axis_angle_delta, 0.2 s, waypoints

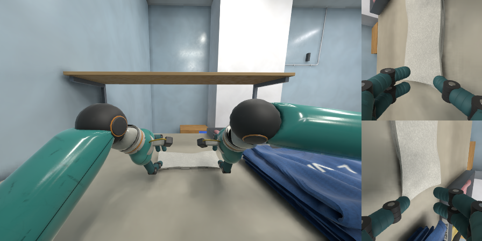R 561 -178 62, 78 -13 -61, 61 -6 79, 30, tips 0 -24 145, 12 23 146, -12 23 147. L 576 21 61, 74 -33 -59, -61 6 -79, 30, tips 0 24 145, 12 -23 146, -12 -23 146. Base. Head -6 9. Camera 194 -9 236, 98 -10 -15, -10 -99 0

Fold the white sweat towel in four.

right position: -0.8 0.1 1.6; rotation: -0.44 0.40 -0.81 0.1; gripper: 3.1; thumb: 0.0 0.0 0.0; middle: 0.0 0.0 0.0
left position: -0.8 0.1 1.5; rotation: 0.25 0.96 -0.12 0.1; gripper: 3.0; thumb: 0.0 0.0 0.0; index: 0.0 -0.1 0.0; middle: 0.0 -0.1 0.0
base: 0.0 0.0 0.0
